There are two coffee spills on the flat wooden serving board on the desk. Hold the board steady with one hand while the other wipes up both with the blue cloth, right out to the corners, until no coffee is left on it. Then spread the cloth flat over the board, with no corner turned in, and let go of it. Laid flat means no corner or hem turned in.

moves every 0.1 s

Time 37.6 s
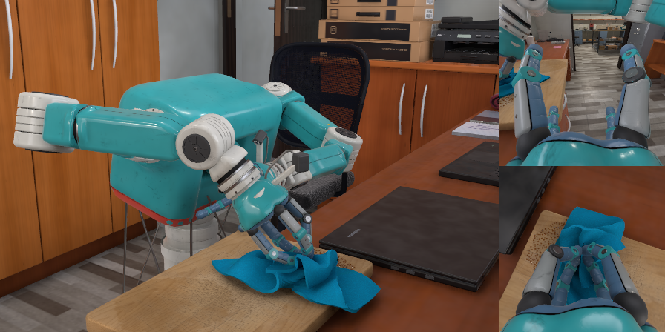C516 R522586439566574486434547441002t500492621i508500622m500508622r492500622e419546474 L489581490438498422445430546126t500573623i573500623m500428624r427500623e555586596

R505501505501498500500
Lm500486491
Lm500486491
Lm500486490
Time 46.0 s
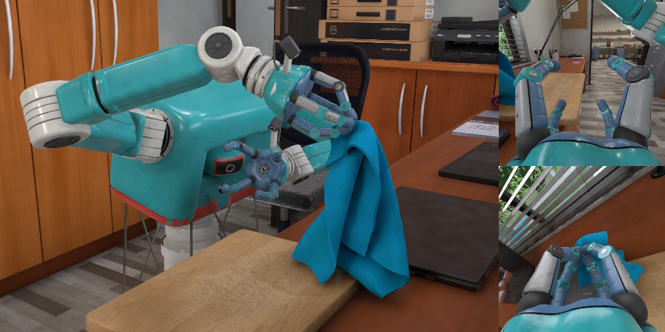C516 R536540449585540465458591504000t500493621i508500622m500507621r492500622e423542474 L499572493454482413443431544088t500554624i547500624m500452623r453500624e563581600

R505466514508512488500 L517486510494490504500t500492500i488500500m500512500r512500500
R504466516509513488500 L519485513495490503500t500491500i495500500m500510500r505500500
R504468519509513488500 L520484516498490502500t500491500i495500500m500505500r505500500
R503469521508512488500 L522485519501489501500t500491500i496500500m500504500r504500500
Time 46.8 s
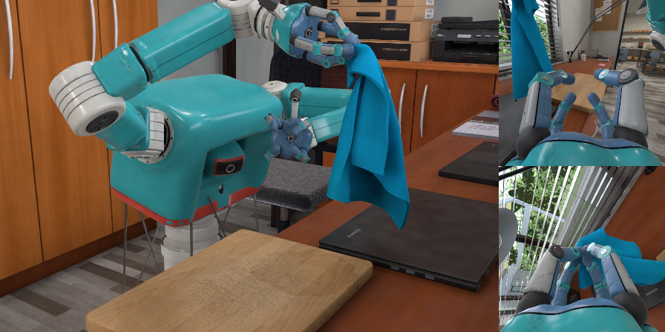C516 R538514468578522441501593537000t500494620i507500622m500507620r492500622e436536474 L519560510483484403434429523042t500533622i524500620m500477620r476500620e577561612

R496484527507510490500 L518490523510493498500t500503502i512500504m500487504r488500504
R496486524506509491500 L518490523510493498500i511500503r489500503
R496488520505508492500r540500457e515489505 L518490523510494498500m500487503
R498489518505507494500 L518491524510494498500
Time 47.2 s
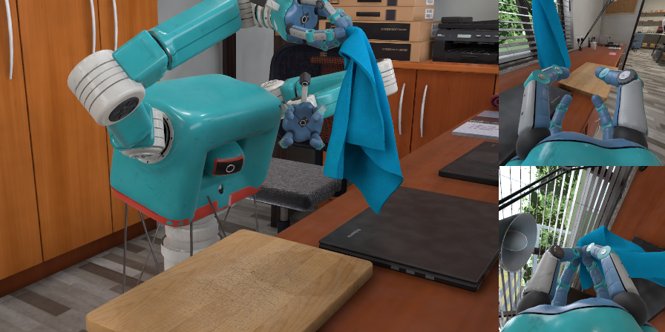C516 R536509477572518433518588543000t500494620i507500621m500507620r491500622e443531476 L527557520492499400431428506054t500534623i533500623m500467623r467500623e581545622

R498491514504505495500 L516491523509494498500
R498493510503504496500 L514492520508495499500
R498495507502503497500 L510494514505496499500
R499496505 L506496509503497499500
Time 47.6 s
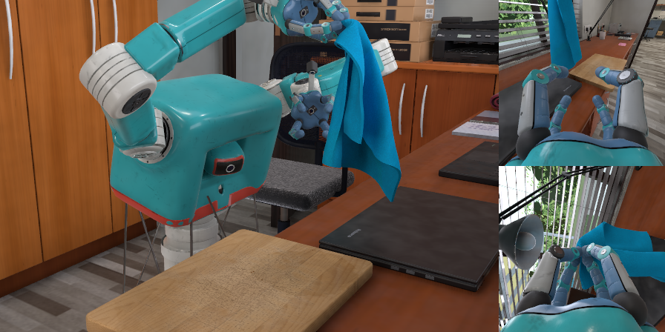C516 R536506481570517430524586546000t500494620i507500621m500507620r491500622e448529477 L532554527498508400430429495056t500535623i534500623m500465623r466500623e581533631

hold
L500498501
hold
hold
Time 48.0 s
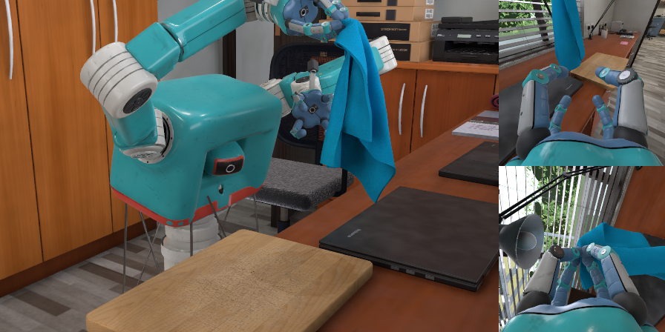C516 R536506481570517430524585546000t500494620i507500621m500507620r491500622e448529477 L533554528500510400430429493056t500535623i534500623m500465623r466500623e581532632

hold
hold
hold
hold
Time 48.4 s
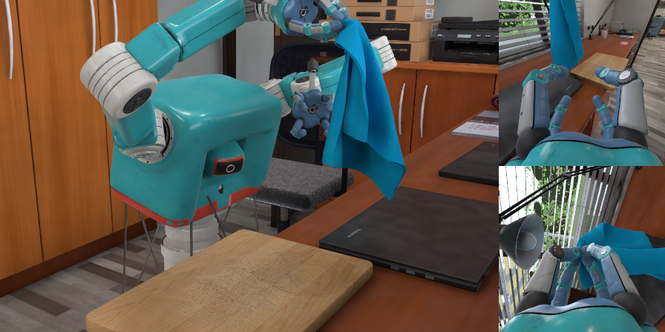C516 R536506481570517430524585546000t500494620i507500621m500507620r491500622e448529477 L533554528500510400430429493056t500535623i534500623m500465623r466500623e581532632

hold
Rm500463462
hold
hold
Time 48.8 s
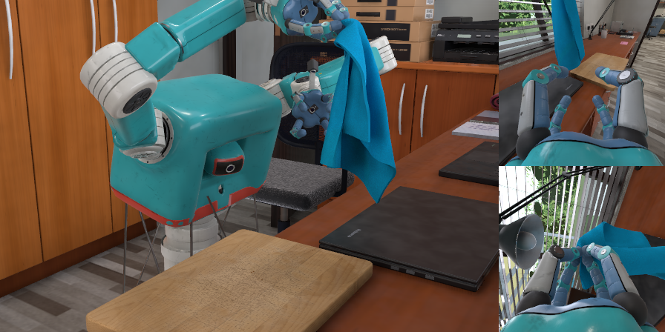C516 R536506481570517430524585546000t500494620i507500621m500507620r491500622e448529477 L533554528500510400430429493056t500535623i534500623m500465623r466500623e581532632

hold
hold
hold
hold
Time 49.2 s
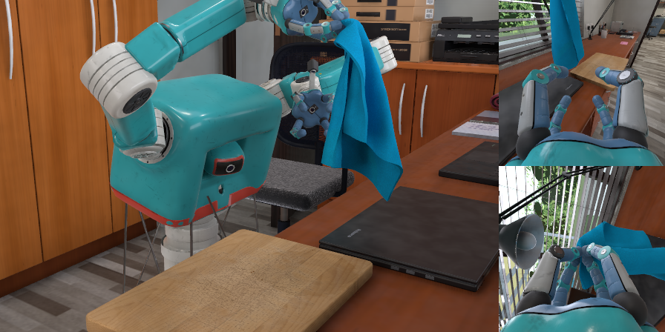C516 R536506481570517430524585546000t500494620i507500621m500507620r491500622e448529477 L533554528500510400430429493056t500535623i534500623m500465623r466500623e581532632

hold
hold
hold
hold
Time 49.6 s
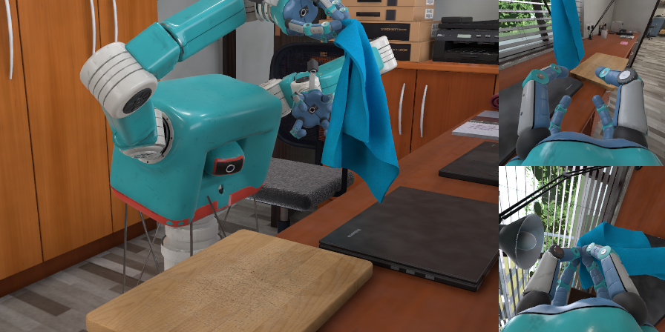C516 R536506481570517430524585546000t500494620i507500621m500507620r491500622e448529477 L533554528500510400430429493056t500535623i534500623m500465623r466500623e581532632

hold
hold
hold
hold
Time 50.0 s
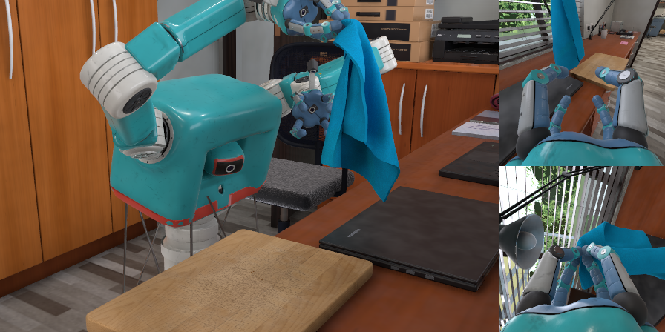C516 R536506481570517430524585546000t500494620i507500621m500507620r491500622e448529477 L533554528500510400430429493056t500535623i534500623m500465623r466500623e581532632

hold
hold
hold
hold
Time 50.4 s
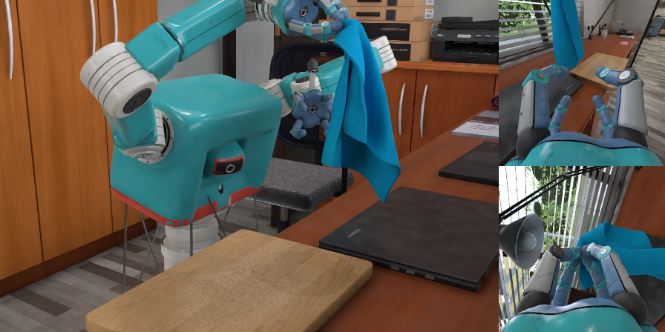C516 R536506481570517430524585546000t500494620i507500621m500507620r491500622e448529477 L533554528500510400430429493056t500535623i534500623m500465623r466500623e581532632

hold
hold
hold
hold
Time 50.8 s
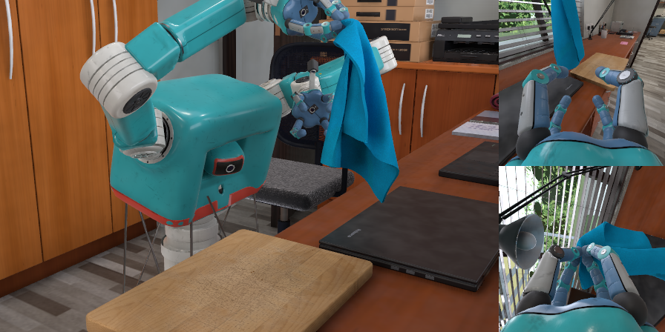C516 R536506481570517430524585546000t500494620i507500621m500507620r491500622e448529477 L533554528500510400430429493056t500535623i534500623m500465623r466500623e581532632

hold
hold
hold
hold
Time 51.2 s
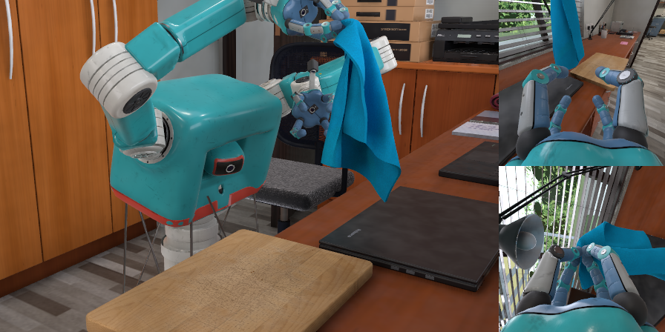C516 R536506481570517430524585546000t500494620i507500621m500507620r491500622e448529477 L533554528500510400430429493056t500535623i534500623m500465623r466500623e581532632

Rr540500456
hold
hold
hold
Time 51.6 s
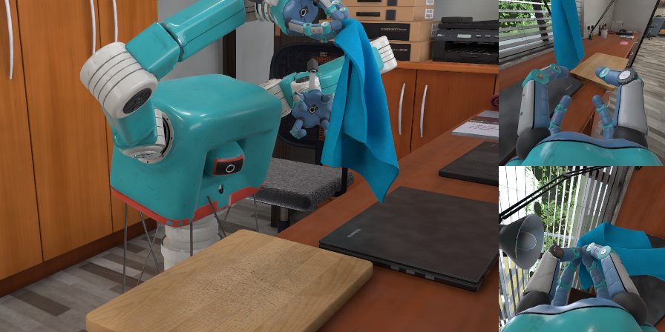C516 R536506481570517430524585546000t500494620i507500622m500507620r491500622e448529477 L533554528500510400430429493056t500535623i534500623m500465623r466500623e581532632

hold
hold
hold
hold
